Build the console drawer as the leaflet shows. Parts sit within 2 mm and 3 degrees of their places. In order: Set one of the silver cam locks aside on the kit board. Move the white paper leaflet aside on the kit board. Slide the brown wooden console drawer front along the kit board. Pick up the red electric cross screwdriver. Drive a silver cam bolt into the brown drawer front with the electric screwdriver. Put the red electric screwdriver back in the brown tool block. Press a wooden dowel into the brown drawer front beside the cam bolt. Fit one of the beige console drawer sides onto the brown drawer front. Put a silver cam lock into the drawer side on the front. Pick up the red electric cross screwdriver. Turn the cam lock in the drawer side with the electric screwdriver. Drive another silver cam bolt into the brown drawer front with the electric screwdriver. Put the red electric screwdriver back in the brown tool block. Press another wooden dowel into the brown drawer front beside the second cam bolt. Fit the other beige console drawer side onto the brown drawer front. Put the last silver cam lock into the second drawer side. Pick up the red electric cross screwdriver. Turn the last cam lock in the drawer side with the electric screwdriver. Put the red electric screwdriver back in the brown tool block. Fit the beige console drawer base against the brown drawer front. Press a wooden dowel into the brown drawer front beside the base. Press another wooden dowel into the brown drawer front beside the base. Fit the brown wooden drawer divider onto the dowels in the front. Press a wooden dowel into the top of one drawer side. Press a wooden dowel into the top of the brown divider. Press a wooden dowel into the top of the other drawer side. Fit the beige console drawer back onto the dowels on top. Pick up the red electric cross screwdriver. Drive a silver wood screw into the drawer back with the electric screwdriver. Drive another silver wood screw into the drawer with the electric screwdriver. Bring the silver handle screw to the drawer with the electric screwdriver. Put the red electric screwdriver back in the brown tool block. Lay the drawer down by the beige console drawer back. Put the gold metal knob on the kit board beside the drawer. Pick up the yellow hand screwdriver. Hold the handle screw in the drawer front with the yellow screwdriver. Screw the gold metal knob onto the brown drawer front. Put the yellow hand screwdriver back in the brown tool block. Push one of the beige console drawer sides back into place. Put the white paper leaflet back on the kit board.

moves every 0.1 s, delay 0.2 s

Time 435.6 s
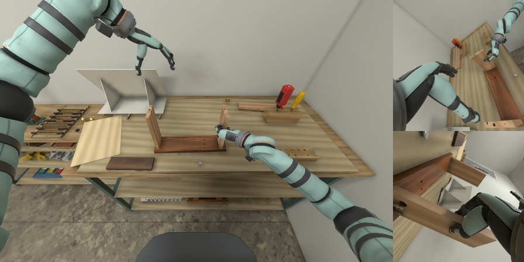C546 R526609360496536593401487501009t508520604i517540605m505542604e601607269 L466547364500600500409500458081t513514601i518407602m503406603e406538304 E500542

R506485505
hold
hold
hold
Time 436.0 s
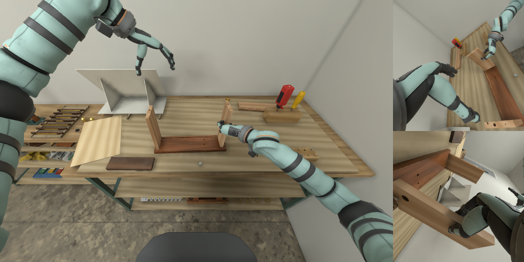C546 R528604362496537593401487501009t509520604i517541605m505542604e604602271 L466548363500600500409500458081t513514601i518407602m503406603e406538304 E500542

hold
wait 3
R500499499
Rt504532488i498481490m499491495
hold
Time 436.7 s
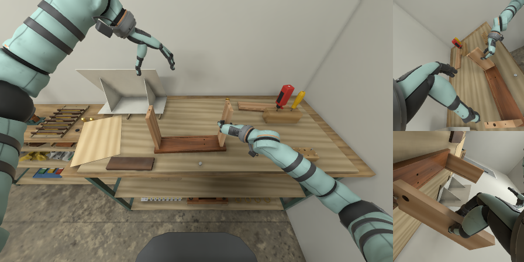C546 R528604362496536593401487501009t509520604i517541605m505542604e604603271 L466548363500600500409500458081t513514601i518407602m503406603e406538304 E500542

hold
Rm500492496
R501500498
R501501498
R500501499m502493497
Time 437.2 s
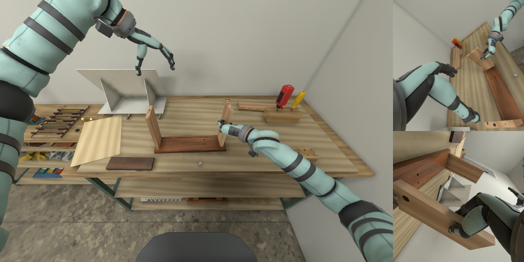C546 R528604362496536593401487501009t508520604i518541605m503542605e604603271 L466548363500600500409500458081t513514601i518407602m503406603e406538304 E500542

hold
R500500499
R500501499t503532488m501492495
hold
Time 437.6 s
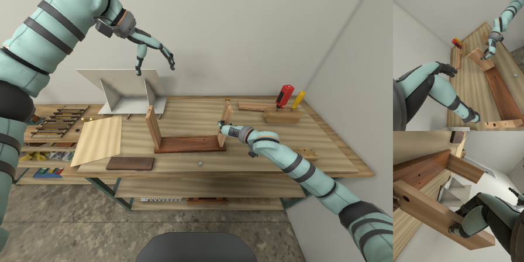C546 R528605362496536593401487501009t509520604i518541605m503542605e604603271 L466548363500600500409500458081t513514601i518407602m503406603e406538304 E500542

R500500498
R500501498
Rm499491495
R501500499
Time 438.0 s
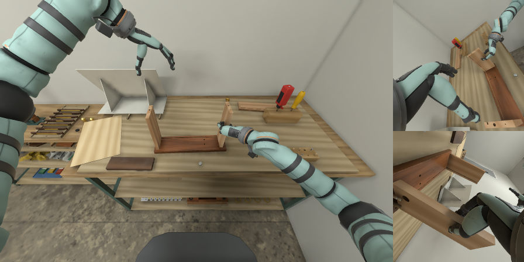C546 R528606362496536593401487501009t509520604i518541605m505542605e603603271 L466548363500600500409500458081t513514601i518407602m503406603e406538304 E500542

R501501499
R500501499
R500500499m501492496
R500500499
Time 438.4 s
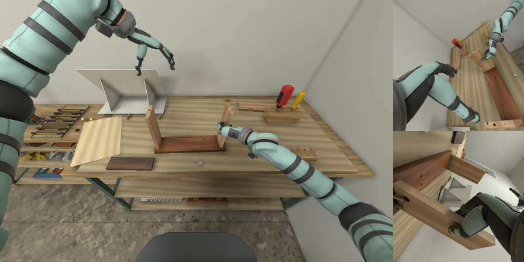C546 R528607362496536593401487501009t508520604i518541605m503542605e603603270 L466548363500600500409500458081t513514601i518407602m503406603e406538304 E500542

R500500499
R500500498t503531488m499491495
R500500499
R500500499
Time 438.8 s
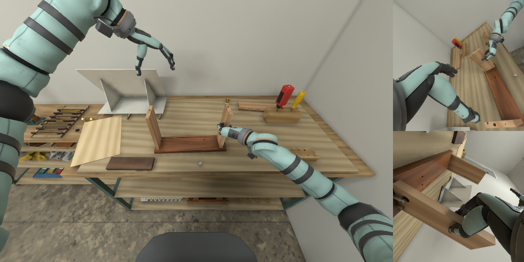C546 R528608362496536593401487501009t508520604i518541605m506542605e603604270 L466548363500600500409500458081t513514601i518407602m503406603e406538304 E500542

R500500499
hold
hold
R500500500
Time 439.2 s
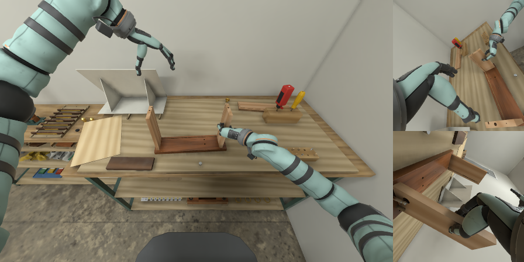C546 R528608362496536593401487501009t508520604i518541605m504542605e603604270 L466548364500600500409500458081t513514601i518407602m503406603e406538304 E500542

hold
R501500499
hold
hold
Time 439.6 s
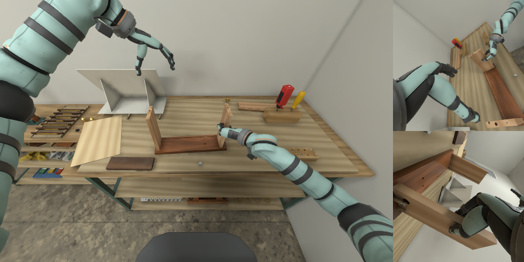C546 R528609362496536593401487501009t508520604i518541605m504542605e603604270 L466548364500600500409500458081t513514601i518407602m503406603e406538304 E500542

R500500500
hold
R501498499
hold
R500498499
R499497499
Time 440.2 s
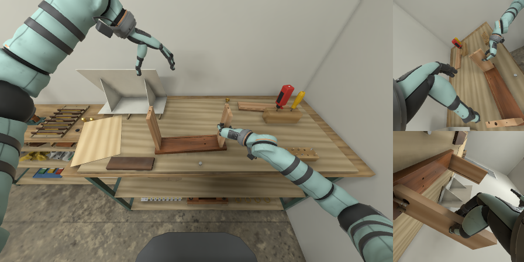C546 R528609362496536593401487501009t508520604i518541605m504542605e603604270 L466548364500600500409500458081t513514601i518407602m503406603e406538304 E500542

R499498498
R499500498
hold
hold
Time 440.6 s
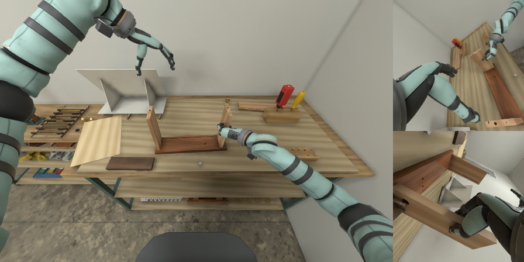C546 R528609362496536593401487501009t508520604i518541605m504542605e603604270 L466548364500600500409500458081t513514601i518407602m503406603e406538304 E500542

R501500499
hold
R501498501
R501498500
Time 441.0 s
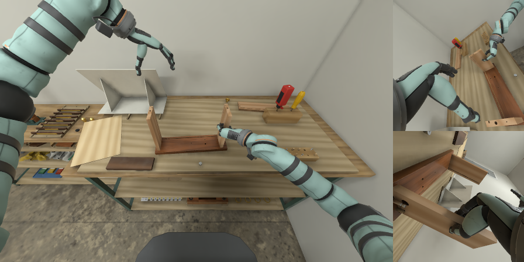C546 R528609362496536593401487501009t507521604i518541605m504543605e603604270 L466548364500600500409500458081t513514601i518407602m503406603e406538304 E500542

R500500499
hold
R500501499
hold
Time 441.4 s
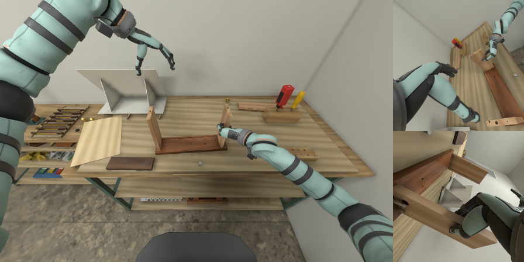C546 R528609362496536593401487501009t507521604i518541605m504543605e603604270 L466548364500600500409500458081t513514601i518407602m503406603e406538304 E500542

R501500500
R502499500
R502499499
R501500499
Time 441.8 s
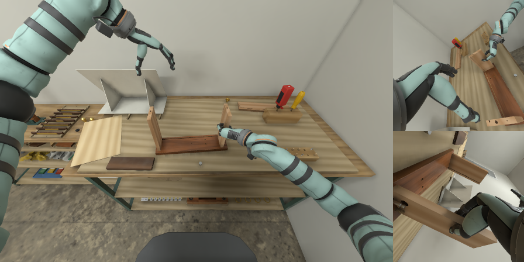C546 R528609362496536593401487501009t507521604i518541605m504543605e603604270 L466548364500600500409500458081t513514601i518407602m503406603e406538304 E500542

R500501499
hold
R500501499
R502500499
R502499499
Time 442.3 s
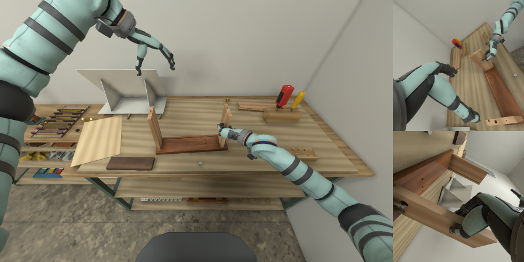C546 R528609362496536593401487501009t507521604i518541605m504543605e603604270 L466548364500600500409500458081t513514601i518407602m503406603e406538304 E500542

R500500499
hold
R500501499
hold
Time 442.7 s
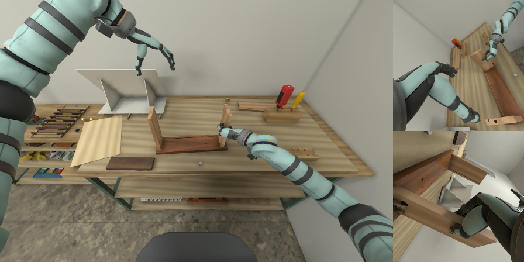C546 R528609362496536593401487501009t506521604i518541605m504543605e603604270 L466548364500600500409500458081t513514601i518407602m503406603e406538304 E500542

R501500499
R502499499
R500499499
hold
R500500499
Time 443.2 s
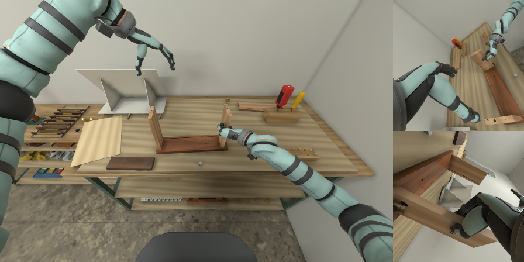C546 R528609362496536593401487501009t506521604i518541605m504543605e604604270 L466548364500600500409500458081t513514601i518407602m503406603e406538304 E500542

hold
R500501499
R500500498
R500499498
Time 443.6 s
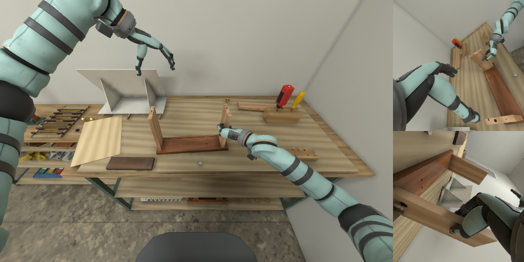C546 R528609362496536593401487501008t506521604i518540605m503543605e603604270 L466548364500600500409500458081t513514601i518407602m503406603e406538304 E500542

hold
hold
R500500499
R500501500
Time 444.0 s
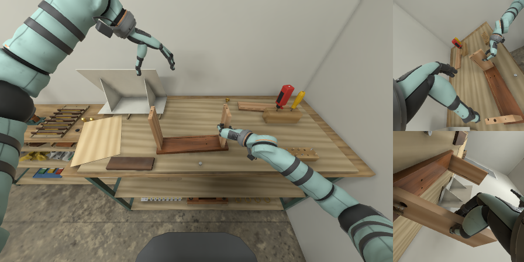C546 R528609361496536593401487501008t506521604i518540605m504543605e603604270 L466548364500600500409500458081t513514601i518407602m503406603e406538304 E500542

hold
R499500499
R499499500
hold
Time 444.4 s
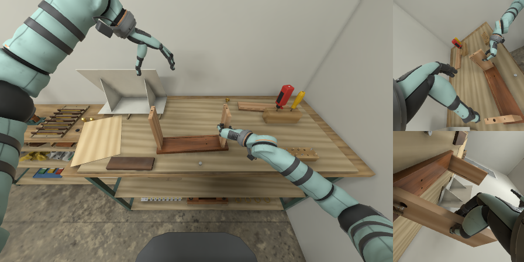C546 R528609362496536593401487501008t506521604i518540605m503543605e603604270 L466547364500600500409500458081t513514601i518407602m503406603e406538305 E500542

R500500500
R500501499t507531488
hold
hold
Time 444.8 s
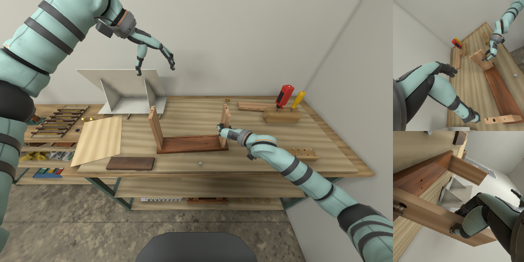C546 R528609362496536593401487501008t506521604i518540605m503543605e603604270 L466548364500600500409500458081t513514601i518407602m503406603e406538304 E500542

R499500501
R500499500
R501500499
hold
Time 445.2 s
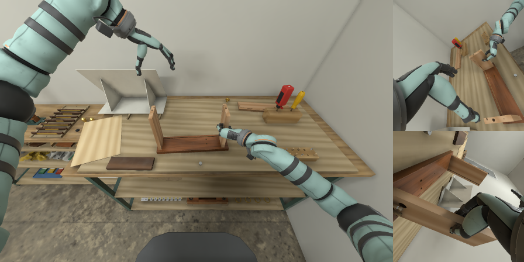C546 R528609362496536593401487501008t506521604i518540605m503543605e603605270 L466548364500600500409500458081t513514601i518407602m503406603e406538305 E500542

R500501499
hold
R499500500
R500499501
R501499500
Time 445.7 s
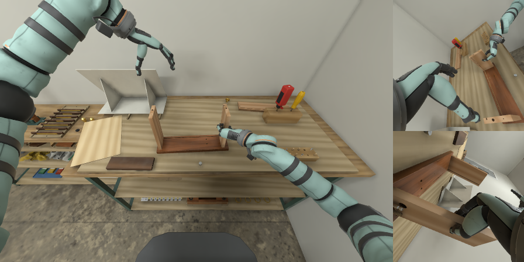C546 R528609362496536593401487501008t506521604i518540605m503543605e603604270 L466548364500600500409500458081t513514601i518407602m503406603e406538305 E500542

hold
R500500500
R500501499
R500501499
R500500501
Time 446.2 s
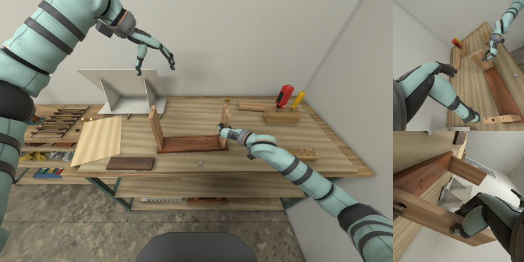C546 R528609362496536593401487501008t506521604i518540605m504543605e603604270 L466548364500600500409500458081t513514601i518407602m503406603e406538304 E500542

R500499502t508531488
R501499502
R502499501
R503498500
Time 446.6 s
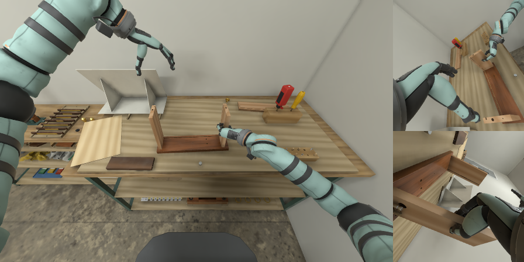C546 R528609363496536593401487501008t506521604i518540605m504543605e603604271 L466548364500600500409500458081t513514601i518407602m503406603e406538305 E500542

R501499500
R500498500
R501498498
hold
